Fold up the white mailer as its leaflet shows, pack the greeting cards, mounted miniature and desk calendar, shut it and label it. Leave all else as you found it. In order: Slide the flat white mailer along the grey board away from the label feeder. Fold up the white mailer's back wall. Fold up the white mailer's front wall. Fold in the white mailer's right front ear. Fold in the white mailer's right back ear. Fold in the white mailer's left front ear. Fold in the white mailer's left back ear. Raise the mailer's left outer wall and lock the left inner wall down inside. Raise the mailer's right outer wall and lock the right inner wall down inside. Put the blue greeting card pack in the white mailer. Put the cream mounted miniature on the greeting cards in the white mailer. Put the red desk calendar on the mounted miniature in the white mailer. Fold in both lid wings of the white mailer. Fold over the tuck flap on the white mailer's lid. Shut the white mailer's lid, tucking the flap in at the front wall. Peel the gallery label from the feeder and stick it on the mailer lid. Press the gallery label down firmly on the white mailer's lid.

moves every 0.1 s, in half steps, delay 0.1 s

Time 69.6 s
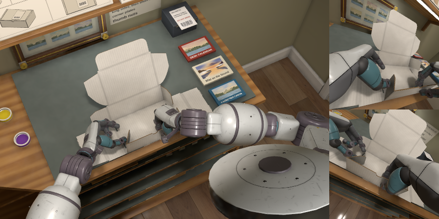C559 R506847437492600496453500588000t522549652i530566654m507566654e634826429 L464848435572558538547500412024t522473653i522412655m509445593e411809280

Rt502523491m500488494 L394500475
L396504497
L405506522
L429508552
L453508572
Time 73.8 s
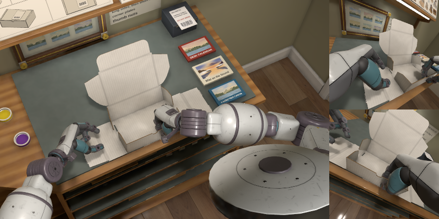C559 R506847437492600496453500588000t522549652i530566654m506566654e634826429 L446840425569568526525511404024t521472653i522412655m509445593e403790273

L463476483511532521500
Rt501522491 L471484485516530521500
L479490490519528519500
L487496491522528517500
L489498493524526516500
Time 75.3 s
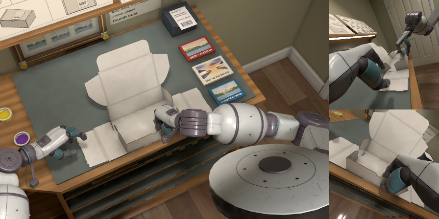C559 R506847437492600496453500588000t521549652i530566654m506566654e634826429 L433835416550581531445557439023t521472653i522412655m509445593e409805277

L490498492524526516500e502508518
L490500492524526516500e502508518
L492502495516518511500
hold
hold
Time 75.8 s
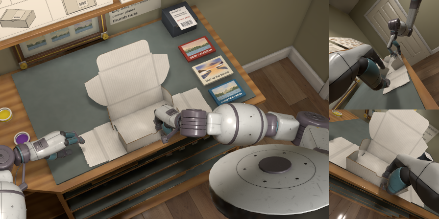C559 R506847437492600496453500588000t521549652i530566654m506566654e634826429 L431835414547580537429559462023t521472653i522412655m509445593e410806280

hold
R498498501 L483530506501498494500
R495486503500502500500e489492509 L468558513504496491500
R485480510498502501500 L466568514505494490500
R475478516498500504500 L471554511
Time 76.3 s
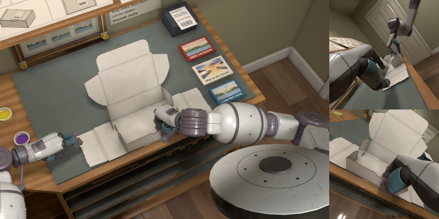C559 R506845437492600496453500588000t521549652i530566654m506566654e632825431 L427842416550578539432563462023t521472653i522412655m509445593e412812283

R467484523497498507500 L484542505501498497500
R463490528495496508500 L494530502500498500500
R462492529495494508500 L500516500
R461492527496494509500 L504506502
R476494518 L519502512500500500500e500500504
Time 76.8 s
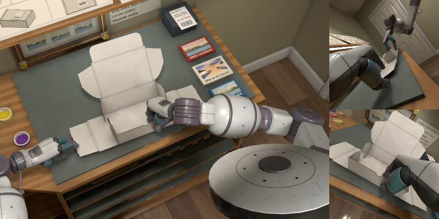C559 R498842443488599492451501587000t522549652i530567654m506565654e628824432 L424849417550576541434564461023t521472653i522412655m509445593e414815284

R491498508 L537502521e503504508
L548500527e505508511
R502504499 L545498526
R499512498501500497500 L530496521498500504500
R499520498503500493500 L512494516497500507500
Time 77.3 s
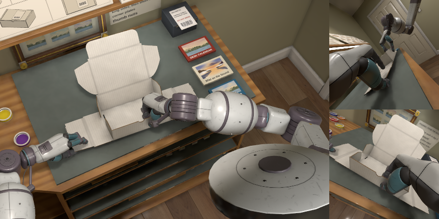C559 R494841445485599492450500587000t522549652i530567654m506565654e626824433 L433849422550576541434564462024t521473653i522412655m509445593e415817287

R497524499505500492500e492498503 L502494511
R499524498505500492500
R499524498503500493500
R498520501504498495500 Lt501499500
R498514501502498496500
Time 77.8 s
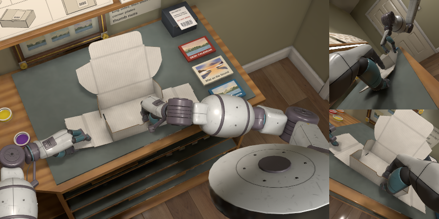C559 R494847445491599495450500587000t522549652i530567654m506565654e624825433 L434849424548578540432562461024t521473653i522412655m509445593e415816288

hold
Lt500499500
hold
L499498506
L498488523498508504500
L497474544496516505500
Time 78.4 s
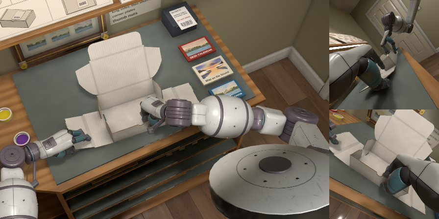C559 R494847445492600496450499586000t522549652i530567654m506565654e623825433 L434848424548578540432562461024t521473653i522412655m509445593e415816288

L502462556495518508500
L510458553493514511500t500498500
L527448542492508514500e484466550
L540440536494504516500
L552442533494502516500
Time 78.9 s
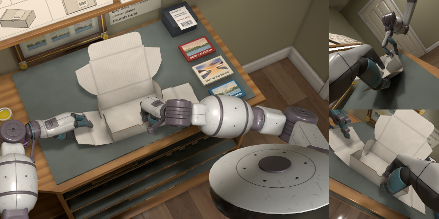C559 R494847445492600496450500586000t522549652i530567654m506565654e623825433 L436839435546583531423555467024t522473653i522412655m509445593e413812305

L559450534495500515500
L562458534495500510500
L562468534497500507500e499488532
L558478532500500500500t499498499
L553486528503500493500
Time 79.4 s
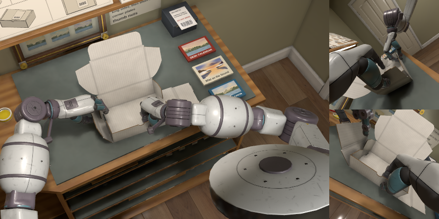C559 R494847445492600496450499586000t522549652i530567654m506565654e623825433 L451827443536589526417544465023t522472654i522412655m509445593e411806314

Rt500522491i500482492m501491494 L544494524508500483500
L536500520510500475500
L527512513513500468500
Rt498522491i497485493 L522520512515500464500
L518530510517500463500e545566493
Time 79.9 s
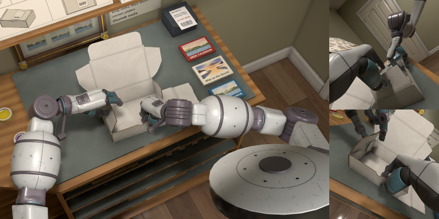C559 R494847445492600496450499586000t523548652i533566654m506564653e623825433 L462825448549581531425558468024t521473653i522412655m509445593e416813317

L514532508515498464500t500498500e544560495
Ri498483492 L498510501506500484500
L481484493497500507500
L465468486492500521500
L455474481491500523500t501502501
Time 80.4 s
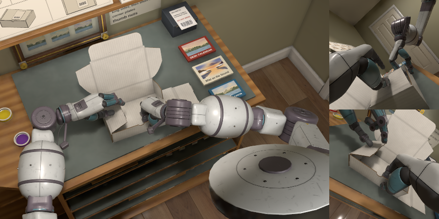C559 R494847445492600496450500586000t522549652i530567654m506564653e623825433 L464827449562569537436572473020t521469652i522412655m509445593e422821316

L449484480491500520500t501503501
L449490480492500517500
L456480483491500520500e467452490
L469464489491500523500
L496454500488500526500
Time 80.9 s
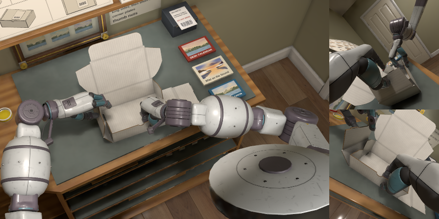C559 R494847445492600496450500586000t522549652i529567654m506564653e623825433 L451822444549581532425557468024t522473654i522412655m509445593e413810313

Rt500523491i500482492m500492496 L524458511488500529500
L548474524493498533500
L564496530498496534500
Rt498523491i497484493 L573514537504494533500e501482535
L570520536508494531500e503486534
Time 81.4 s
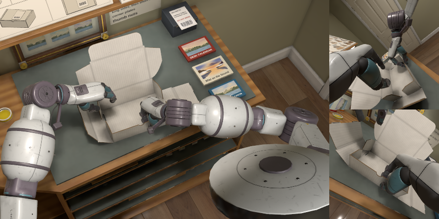C559 R494847445492600496450500586000t523548652i533567654m506564653e623825433 L459815448521594526412530463024t522473654i522412655m509445593e409798321

L547516525506496520500
hold
Ri499482492
L497502499502500499500
hold
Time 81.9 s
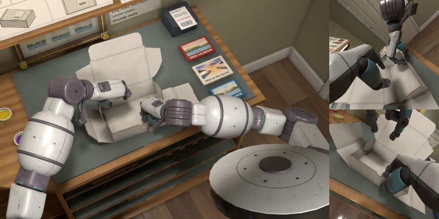C559 R494847445492600496450500586000t522549652i531567654m505564653e623825433 L466817452509595530410521462024t522473654i522412655m509445593e409797324

Rt499517494i498487495m501494498
R500510500t499506498i499496498m500498499
R500508500t500499500i500501500m500500499
Rm500501500
R498506501m500501500
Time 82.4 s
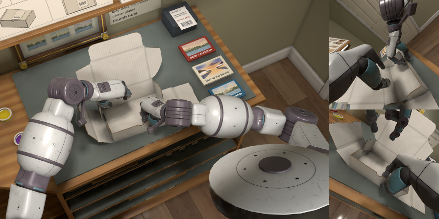C559 R494847445493600496449500586000t522546652i531568654m505565653e623825433 L466818452509595530410521462024t522473654i522412655m509445593e409797323

R498500501t500500499i500501500m500502500
Rt500498500i500503500m500503500
R500498500t500493500i500508500m500509500
R500498500t500487500i500512500m500513501
R500496500t500487500i499513500m500514501
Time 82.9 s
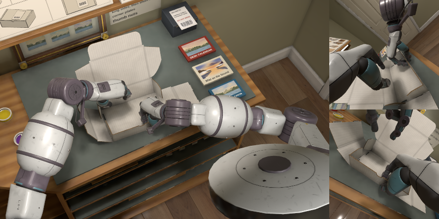C559 R494847445493600496449500586011t522542652i531574654m505572653e623825433 L466818452509595530410521462024t522473654i522412655m509445593e409797324

R500492500t500488501i499512501m500513501
R500476500t500489501i499511501m500512501
R500454500t500489500i500511500m500512500
R508438505498502504500t500489500i500511500m500511500e501476516
R520436513496504509500t500488500i500511500m500511500e520476513
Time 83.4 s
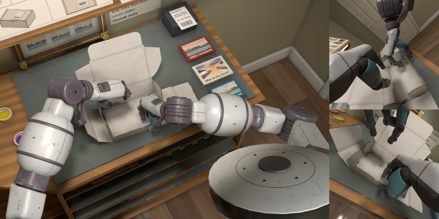C559 R494842445492600496449500586046t522525653i530591655m505591655e622823434 L466818452509595530410521462024t522473654i522412655m509445593e409797323

R542448525490506518500t500488500i500511500m500511500e561486499
R563464536486508526500t500488500i500511500m500511500e596496484 L507506503498500501500
R576474544483512532500t500489500i500511500m500511500e621496471 L529528512495500510500
R579478547482512535500t500489500i500511500m500511500 L552556522490500521500
R574488550482510535500t500489500i500510500m500511500 L555572524491500523500
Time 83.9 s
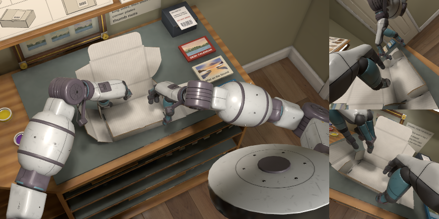C559 R506829452472595487456499590085t521505653i530610655m505610654e645819431 L469822453506596528409516462024t522473654i522412655m509445593e411798328

R565500554482508535500t500489500i500510500m500511500 L541572519493500519500
R547518555483506537500t500489500m500511500 L523574509496500512500
R534534557483504537500t500490499i500507500m501511500 L509572504498500508500
R526544559483502537500i500505500 L503572501499500506500
R522548562484500538500i500506499m500504500 L504568502498500504500
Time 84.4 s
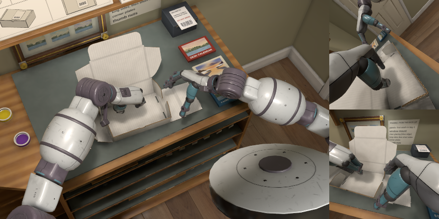C559 R518831466444579475461501592118t521488652i530626655m506628655e667819418 L476840456493597523408503461024t522473654i522412655m509445593e416803333

R522550564484500538500t500499500 L506564501e509516499
R521548560486502537500 L504556502499500503500
R513530539490502525500 L501542502
R504514514 L502530499
L499518498t500499500
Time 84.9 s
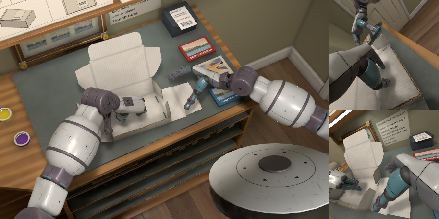C559 R523840478425558468461500592119t521486652i530630654m506630655e672821413 L477853457491597522408500461024t522473654i522412655m509445593e418807333

hold
Li500500499
hold
Lt501499500
Rt500496499i500506498m500503499
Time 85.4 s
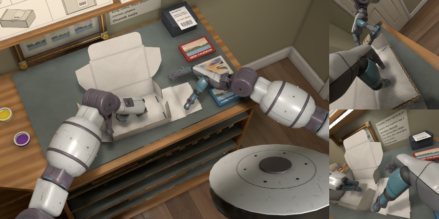C559 R522840478425557468461500592119t521486652i530630654m506630655e672821413 L477853456491597522408500461024t520473653i522411654m509445593e418807333

Rt500486494i500515493m500511494
Rt500478487i500523485m500521486
Rt499476483i499522482m500521483
Rt500483485m500519483 Lt502499500
Rt501491490i500509490m500511490 Li500501501
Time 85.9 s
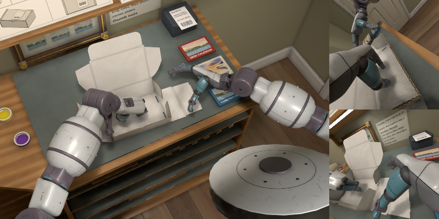C559 R522840478425557468461500592119t521461637i530654637m505651639e672821413 L477853456490597522408500461024t521473653i522411654m509445593e418807333

Rt499496495m500506495
Rt500498497
R495506503500498500500t500499499
R470528505500490500500
R444552505500480500500 Lt503498500
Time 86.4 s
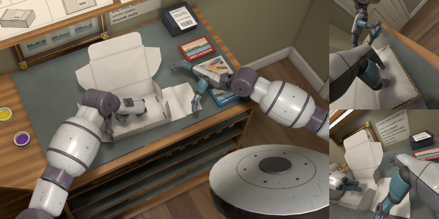C559 R522841478425557467460500592119t521455630i530660630m505660632e670822414 L477853456491597523408501461024t521473653i522412655m509445593e418807333

R430558502500478500500
R435548498500484500500
R444532490500492500500
R455518486
R467512481499502498500e482510502
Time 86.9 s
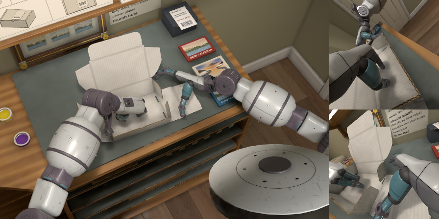C559 R508851477430557457448500585119t521455630i530660630m505660632e657828418 L477853456491597523408501461024t521473653i522412655m509445593e418807333

R475508480500504500500 Lt503497500
R486504478500506500500
R495504477500508500500 Li500500499
R502502477500510500500
R503502479500508500500 Lt504497500
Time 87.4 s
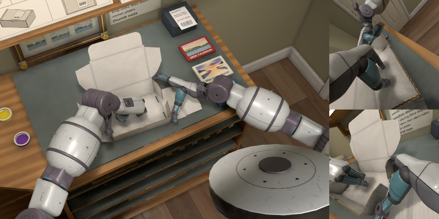C559 R502853472429557460451500587119t521455630i530660630m505660632e655831416 L477853456491597523408501461024t521473653i522412655m509445593e418807333

R502502485
R500502496500502500500i500499501 Lt502496500i500502500
Lt501492499i501506500m500500497
Lt501488498i501510499m500501496
Rt500502502m500498502
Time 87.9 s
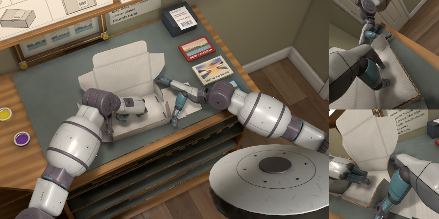C559 R503853469427557463455500589119t521455630i530660630m505660632e656833413 L477853456490597522408500461023t521472653i522411654m509445592e418807333

R500500500499502498500t500506504m500495505 Lt501496499i501508499m500500496
R500496500500506500500t500508509m500492508 Lt500503500i500504499m500500496
R499492498500508500500t500511510m500490509 Lt500505501i500502500m500500496
R499492498500508500500t500512509m500489509 Lt500506501i500501500m500500496
R497492499500506500500t501504504i500499501m500495504 Lt500506501i500500501m500499498
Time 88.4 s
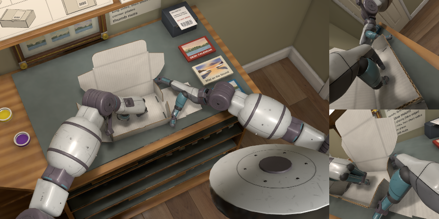C559 R503852468426557466458500591119t520464639i530660631m505650641e657834410 L478853457492597523408502461013t521463651i523415654m509446585e418807333

R496496500500504500500t503501499i500496502m501501498 Lt500506501i500499500m500500501
R494498502500504500500i500496502m501501496 Lt500506501m500500503
Rt503503501i500495503m501499499 L496516498m500500504
R495500503t503503503i500498502 Li500499500m500500504
R496498505
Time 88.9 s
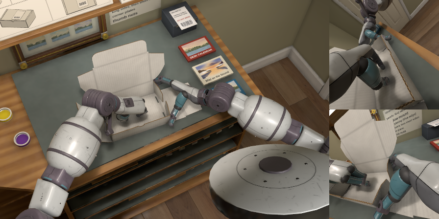C559 R503851469425557468461500592119t519466639i530656633m506649641e656835410 L478853457492597523408501461016t521466652i522414654m509446587e418807332

Lm500500502
R496500505t502502501i500499501 Lm500500502
R496500505 Li500499501
R496500505
R496500505
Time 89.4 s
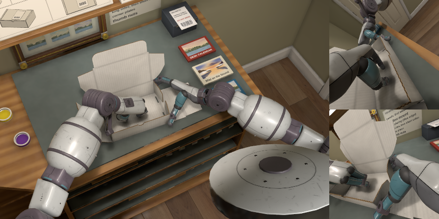C559 R503851469424557468461500592119t519466640i529655634m506648642e656835410 L478853457491597523408501461016t521466652i522414654m509446590e418807332

hold
hold
Lt501504501m500500501
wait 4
R497500502
R496500500
hold
hold
hold
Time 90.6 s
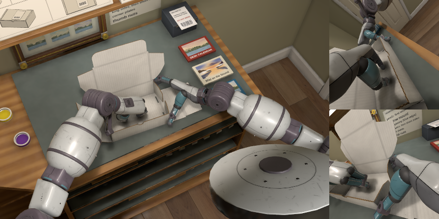C559 R503851469424557468461500592119t519467640i529655635m506648642e655835410 L478853457492597523408501461018t521468652i522414654m509446591e418807332

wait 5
R498502501499496498500t501501501
R501502502499494498500t501500500
Rt500499499i500500499m500501500
R498502501500498500500t500499498i500501499m500501499
Rm500501499
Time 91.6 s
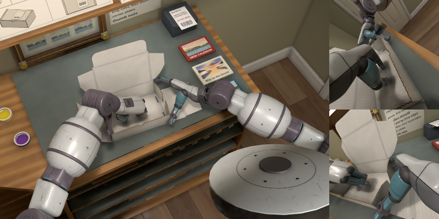C559 R503851469426557466458500591119t519465639i529655634m506649642e656834412 L478853456492597523408501461018t521468652i522414654m509446591e418807332

hold
Rt503498499i501503499m500500502
Rm500496504
Rt502498499
Rm500494504
Rt501504503i500496503m500499500
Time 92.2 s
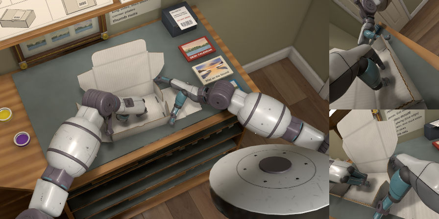C559 R503851469426557466458500591119t520463637i530658632m506647644e656834412 L478853456492597523408501461018t521468652i522414654m509446591e418807332

Rt501505503i500495503m500500499
Rt501506504i500495503m500499499
Rt501503502i500498501
R498502501
Rt500500501m500498501
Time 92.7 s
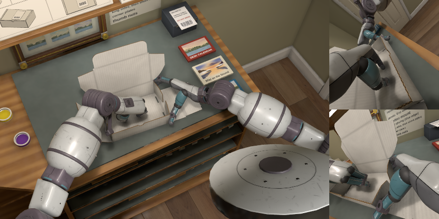C559 R503851469426557465458500591119t521466639i530654635m506646644e656833412 L478853456492597523408501461018t521468652i522414654m509446591e418807332

hold
hold
Rt500502501i500499501
Ri500498502m500497501
Rt500503502
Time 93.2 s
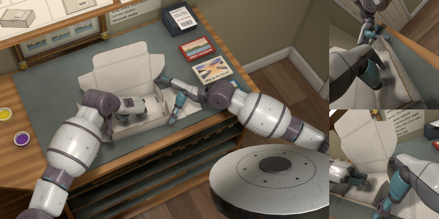C559 R503851469426557466458500591119t521466640i530654635m506645644e656834412 L478853456492597523408501461018t521468652i522414654m509446591e418807332

Rt500504502i500497501
Rt500504502i500497501m500496501
Rt500505503i500497502m500495502
Rt500505503i500497503m500494503
Rt500506503m500494503
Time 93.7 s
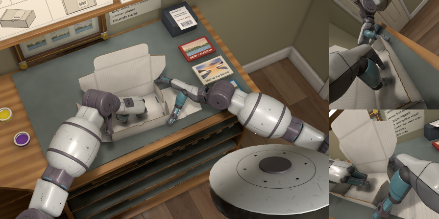C559 R503851469426557466458500591119t521469642i529651637m506644645e656834412 L478853456492597523408501461018t521468652i522414654m509446591e418807332

Rt500506503i501497502m500493503
Rt500507503i501497502m500493503
Rt500508503i500496502m500492503
Rt500509503i500496502m500491503
Rt500510504i500496503m500490503
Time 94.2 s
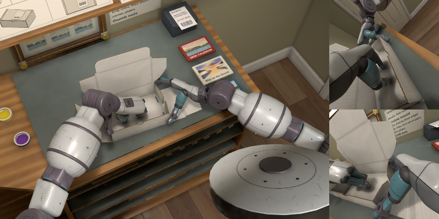C559 R503850470425557466458499591119t521473644i530647640m506642647e656834411 L478853456492597523408501461018t521468652i522414654m509446591e418807332

Rt500510504i500497502m500489503
Rt500512504i500497502m500488503
Rt500513505i500497502m500487504
Rt500514505i500497502
Ri500491504m500487504 L496510500
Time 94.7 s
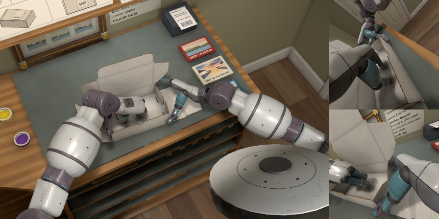C559 R503850469425557467459499591119t521475644i530643643m506640648e656834411 L478853456492597523408501461018t521468652i522414654m509446591e418807332

Rt500515505i500491504m500486504 L494486502
Rt499511504i500494503m500489503 L492454503501502497500
Rt499508503i500497502m500491503 L489418502504502491500
Rt499507502i500499500m499493502 L489400498504500488500t500501500i500499500m500500502
Rt499504501i500501499m499495501 L488400496505500485500
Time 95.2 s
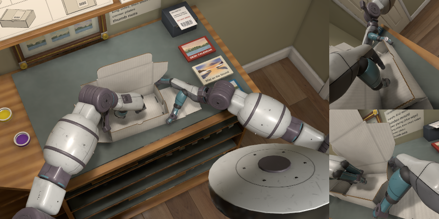C559 R503850470425557467459499591119t521474645i530641645m506639649e656834411 L476845457494597524408504462021t522471653i523413655m509446591e416805332

Rt500502500i500502499m499496501 L491438496502500489500e489480493
Rt499500500m500496501 L494480499e495490496
Rt499500500i500501500 Le500498500
R500500500500500500500 L500502500
R500500500 L500500500
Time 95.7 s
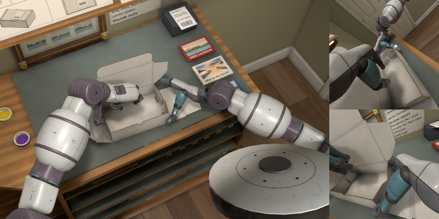C559 R503851470425557466458499591119t522474645i530644643m507641649e656834411 L475831456501597526408511462022t521472653i523412655m509446593e414801331

Ri500501500
hold
hold
L489478493502500492500
Ri500500499 L478456488501502483500
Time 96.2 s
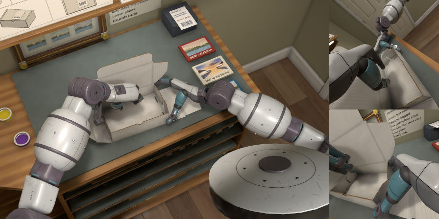C559 R503850470425557467458499591119t521474644i530646643m506641649e656834411 L475830456503597526409513462022t521472653i523412655m509446593e414801331

R500500500t499500500 L470442483499502477500
Ri500501499m500496501 L468446483498504475500
Rt500501500i500500501m500495501 L453448478501504471500
Rt500503501i500498501m500494501 L438454473500504467500
L418470464502502466500e491510452
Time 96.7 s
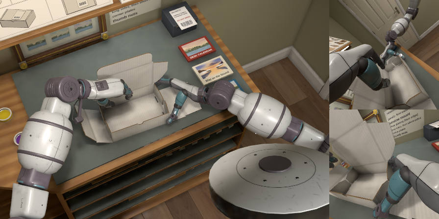C559 R503850470425557466458499591119t521474644i530646643m506641649e656834411 L467817452523594526412531464022t521472653i523412655m509446593e412800326

Ri500498501m500493502 L405486458506502468500e491512444
L396498455510502470500e494516442
Rt499504502i500499501 L393508454509502473500
Ri500498501m500494502 L397524457508500476500
Rt499503501m500495501 L402542461508500479500
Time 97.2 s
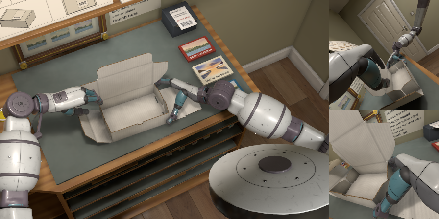C559 R503850470425557467459499591119t521474644i530644644m506640649e656833411 L443814441547583531423556468022t521472653i523412655m509446593e410804313

Rt500502501i500499500m500496501 L411562464507500481500e509526477
Ri500501500 L420574468506500484500e511524488
Rt500501500i500502499m500496501 L441580478504500488500e515526498
Rt500501500 L466580488504500491500e518528505
Rm500497501 L494584499e520528509
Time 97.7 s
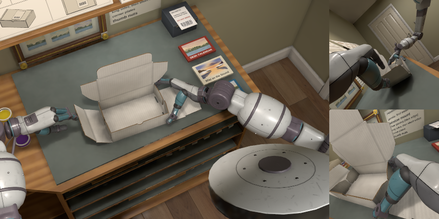C559 R503850470425557467458499591119t522474644i530645643m506641649e656834411 L424831433560572536433569472022t521472653i523412655m509446593e414812308

Rt499500500i500501499 L513580506e521526510
Ri500501500m500496501 L516550506e513516509
L507522503
Rt499501500m500495501
hold
